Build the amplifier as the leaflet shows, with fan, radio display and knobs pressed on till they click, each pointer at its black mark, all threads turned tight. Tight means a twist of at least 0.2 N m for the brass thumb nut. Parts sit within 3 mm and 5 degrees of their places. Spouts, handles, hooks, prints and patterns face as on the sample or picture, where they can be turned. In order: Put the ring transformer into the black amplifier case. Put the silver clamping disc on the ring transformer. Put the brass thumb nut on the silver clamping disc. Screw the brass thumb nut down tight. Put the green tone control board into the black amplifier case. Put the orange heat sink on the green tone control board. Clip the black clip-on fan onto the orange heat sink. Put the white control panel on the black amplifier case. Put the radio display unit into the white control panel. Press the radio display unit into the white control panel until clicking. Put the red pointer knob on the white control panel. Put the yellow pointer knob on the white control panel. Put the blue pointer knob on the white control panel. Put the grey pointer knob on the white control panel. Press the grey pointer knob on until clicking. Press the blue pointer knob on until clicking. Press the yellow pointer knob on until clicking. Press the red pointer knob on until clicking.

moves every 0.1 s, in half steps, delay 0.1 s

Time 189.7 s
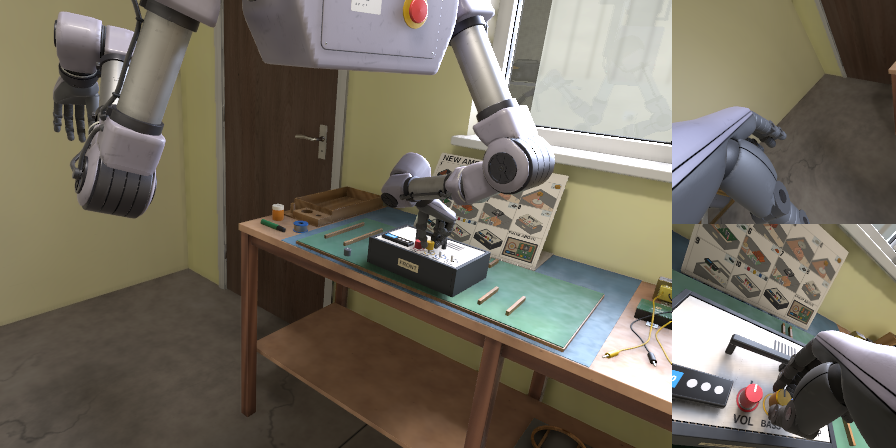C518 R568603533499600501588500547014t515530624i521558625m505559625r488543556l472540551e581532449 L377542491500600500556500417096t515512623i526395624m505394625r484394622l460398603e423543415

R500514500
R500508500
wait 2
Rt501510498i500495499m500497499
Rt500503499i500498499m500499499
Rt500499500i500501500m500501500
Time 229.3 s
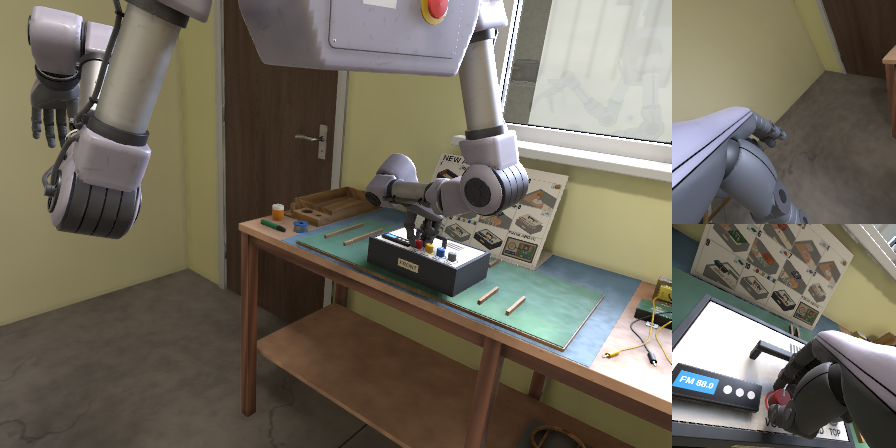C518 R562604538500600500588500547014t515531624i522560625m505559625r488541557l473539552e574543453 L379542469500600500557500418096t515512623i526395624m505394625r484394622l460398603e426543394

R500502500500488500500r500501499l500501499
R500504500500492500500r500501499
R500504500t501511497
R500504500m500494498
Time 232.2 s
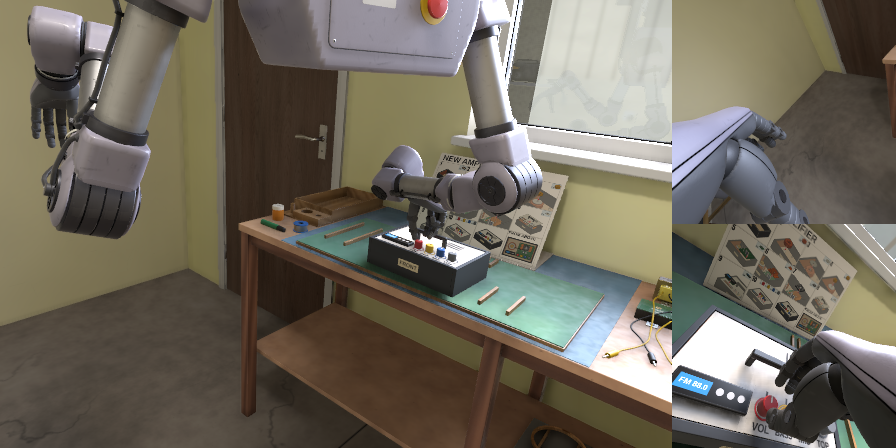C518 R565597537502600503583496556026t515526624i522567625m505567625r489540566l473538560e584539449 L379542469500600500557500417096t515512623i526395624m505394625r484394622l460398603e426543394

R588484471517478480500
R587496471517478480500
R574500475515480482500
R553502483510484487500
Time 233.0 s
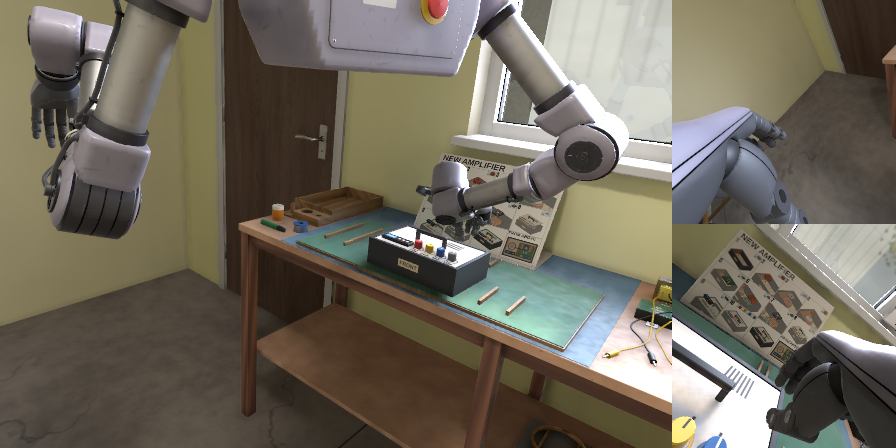C518 R589593530519596520566473570026t515526624i522567625m505567625r489540566l473538560e606522441 L379542469500600500557500417096t515512623i526395624m505394625r484394622l460398603e426543394

hold
Rt500497501i500504501m500504500
Rt500493501i501507501m500507500
Rt500490500i501510500m500510500
Rt500489500i501510500m500511500
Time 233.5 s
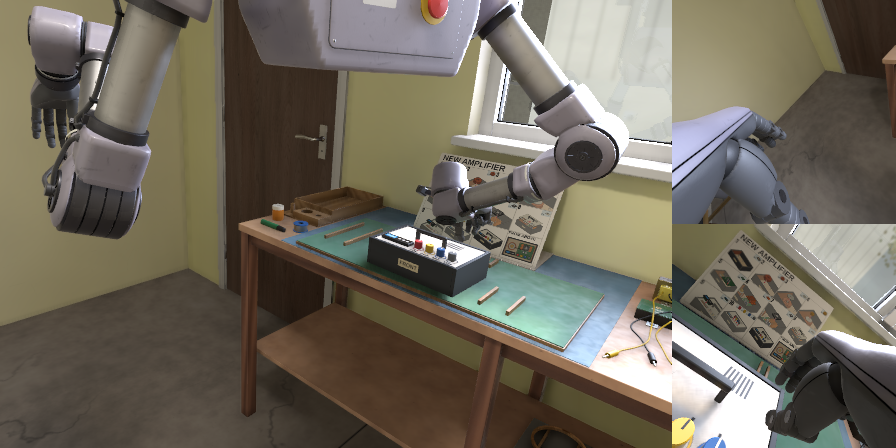C518 R589593530519596520566473570036t515522625i523573626m505572625r489540566l473538560e606522441 L379542469500600500557500418096t515512623i526395624m505394625r484394622l460398603e426543394

Rt500489500i501510500m500511500
Rt500489500i501510500m500511500
Rt500489500i501511500m500510500
Rt500489500i501511500m500510500
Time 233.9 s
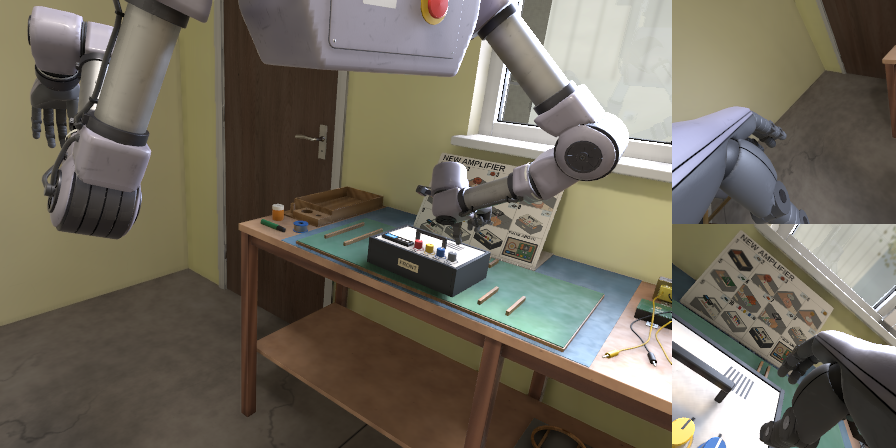C518 R589593530519596520566473570064t515508625i524586626m505587626r489540566l473538560e606522441 L379542469500600500557500418096t515512623i526395624m505394625r484394622l460398603e426543394

Rt500489500i501511500m500511500
Rt500489499i501508500m500511500
R500506500t500490498i501507499m500511499
R500514500i501507498
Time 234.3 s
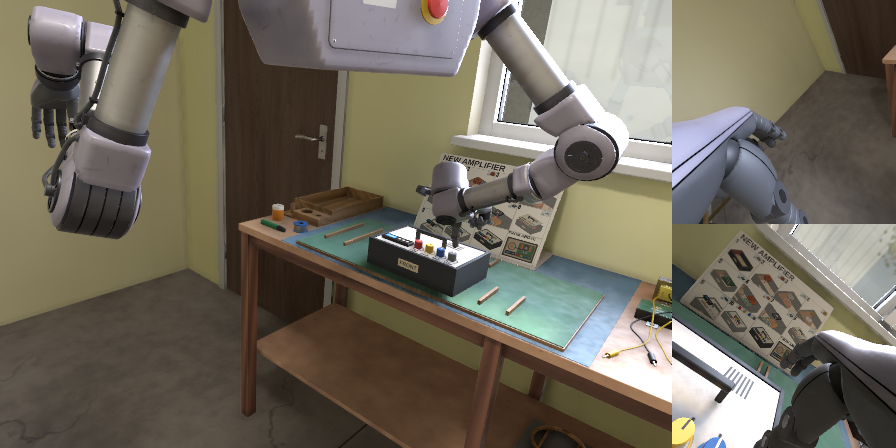C518 R589593530519596520566473570092t515493624i525600626m505601626r489540566l473538560e606522441 L379542469500600500557500418096t515512623i526395624m505394625r484394622l460398603e426543394

R500520500t500496499m500504500
R500524500
R500524500i500501500
R500524498
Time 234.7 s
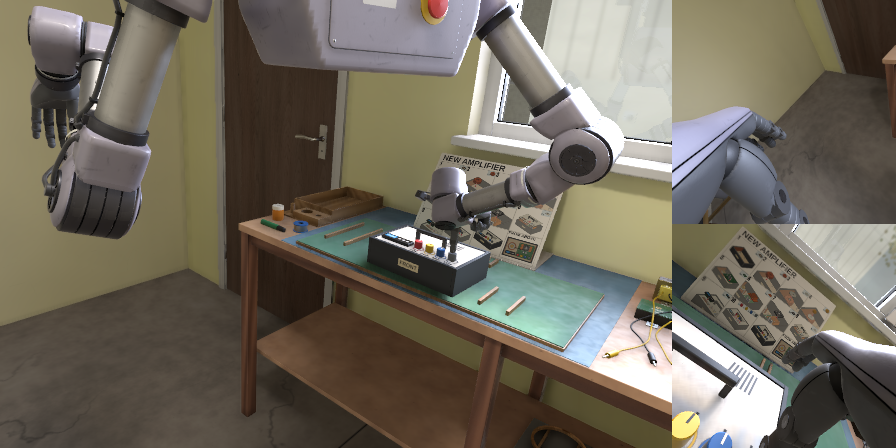C518 R589597531519596520566473570096t514485622i526606624m505607625r489540566l473538560e603524441 L379542469500600500557500418096t515512623i526395624m505394625r484394622l460398603e426543394

R502528498t501503501
R503532496t502504502
R501534492503502496500t503506502
Rt504507503
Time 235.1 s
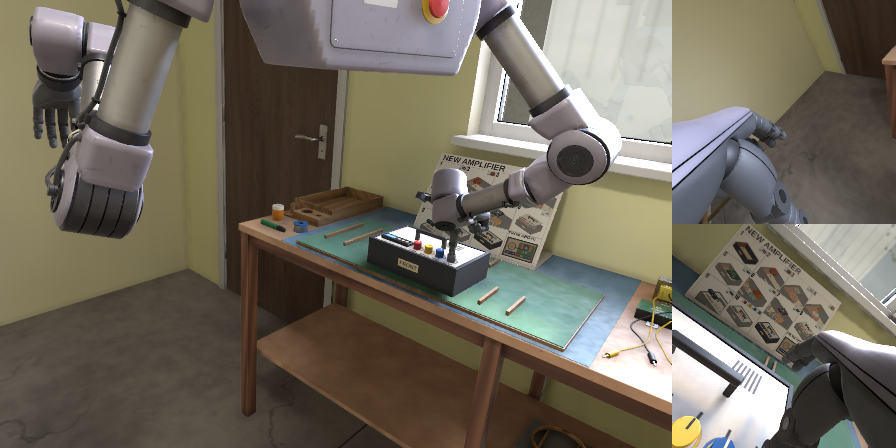C518 R589599532516597518566476571096t512483621i526606624m505607625r489540566l473538560e604524442 L380543470500600500557500417096t515512623i526395624m505394625r484394622l460398603e427543394

Rt505507503
Rt506507503
Rt507507503
R505522491t508507503
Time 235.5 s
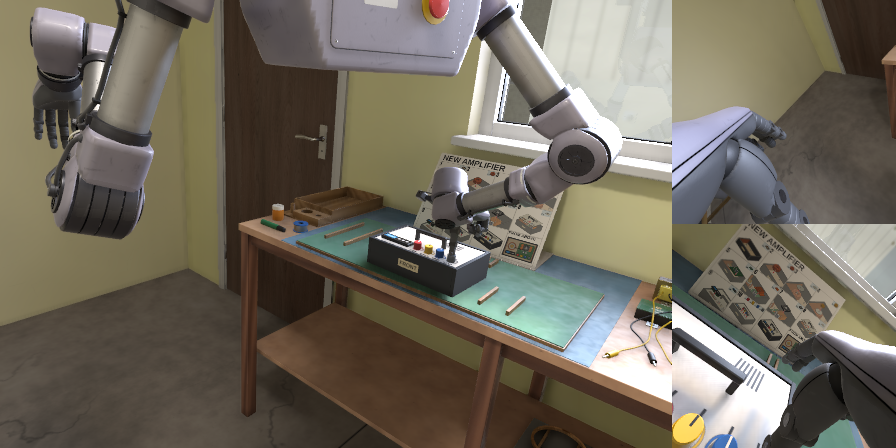C518 R589599531514598516566479572096t512486622i526606624m505607625r489540566l473538560e604524442 L380543470500600500557500417096t515512623i526395624m505394625r484394622l460398603e427543394

R505510491
R503494496t508507502
R497478504
R488474517
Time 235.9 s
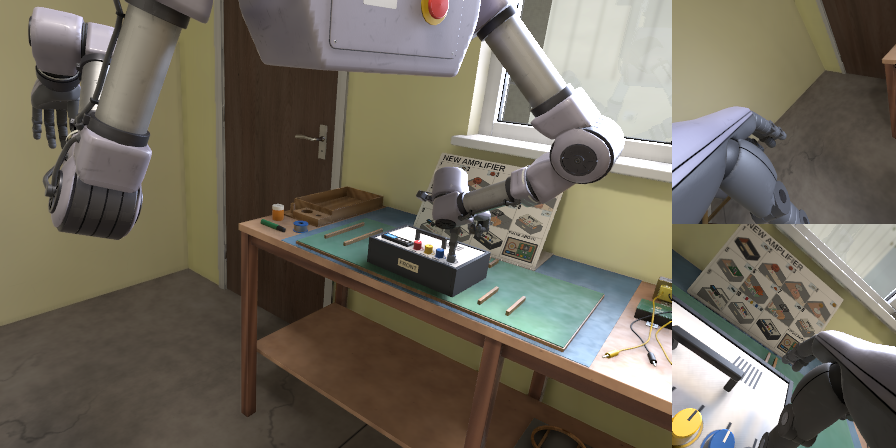C518 R589598530516597517566477571096t517491624i526606624m505607625r489540566l473538560e605523441 L379543469500600500557500418096t515512623i526395624m505394625r484394622l460398603e426543394

R472482531t500499500
R468500530t496495499
R477516519t495495499
R491524509t497497499
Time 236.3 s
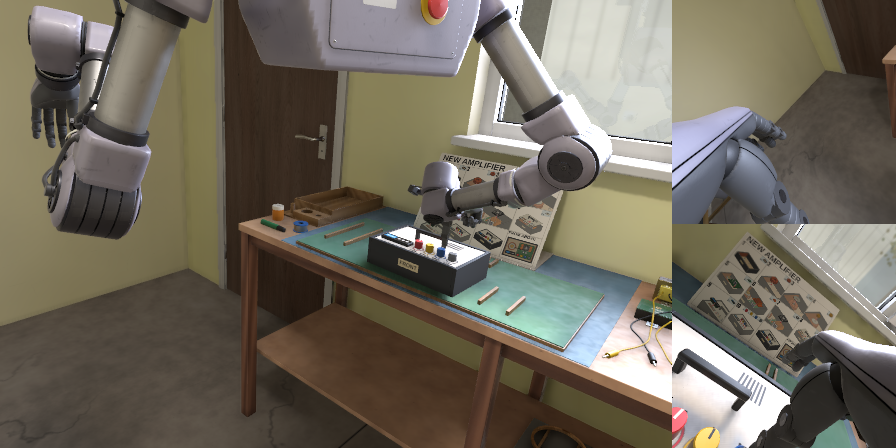C518 R584595536519596520566473570096t517490624i526606624m505607625r489540566l473538560e598529443 L379542469500600500557500418096t515512623i526395624m505394625r484394622l460398603e426543394

R498528502
R500530500
R502532498
R503534494t503505502
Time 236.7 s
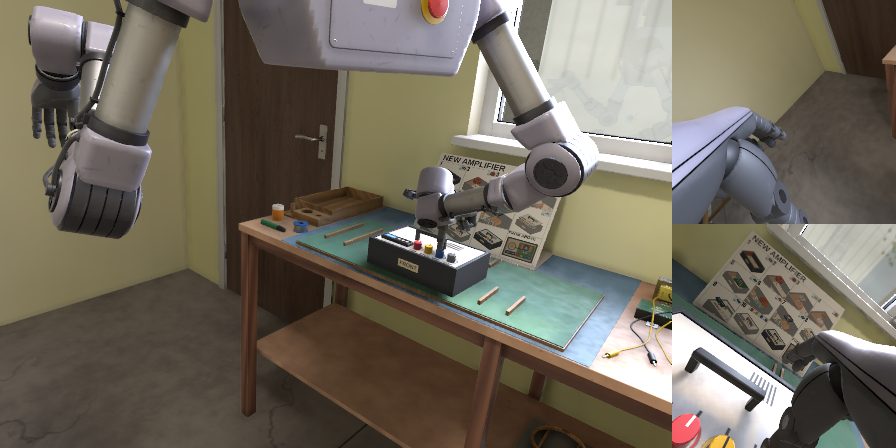C518 R583598537517597519566474570096t512483621i526606624m505607625r489540566l473538560e597530444 L380542470500600500556500417096t515512623i526395624m505394625r484394622l460398603e427543394

R501534490t504507503
Rt506508503
Rt507509503
R506530489t508509503
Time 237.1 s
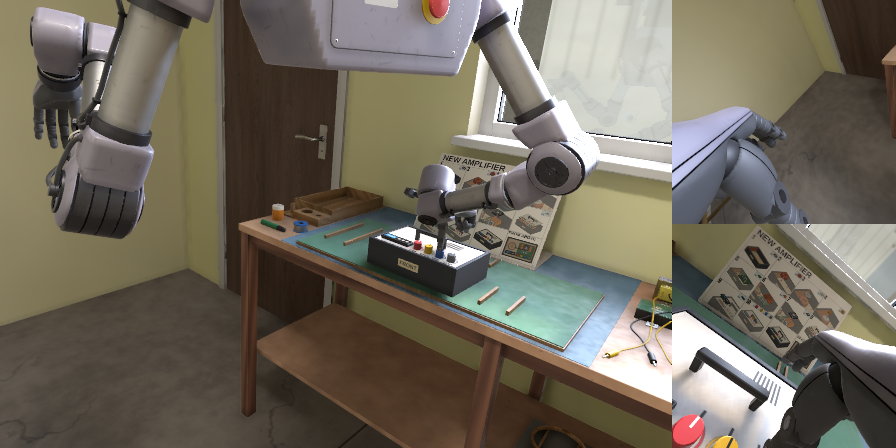C518 R582599538514598516566478572096t511484621i526606624m505607625r489540566l473538560e598530445 L380543470500600500557500417096t515512623i526395624m505394625r484394622l460398603e427543394

R506522489t509509503
R507510491t509509504
R505494495t509509503
R499478504t507508503
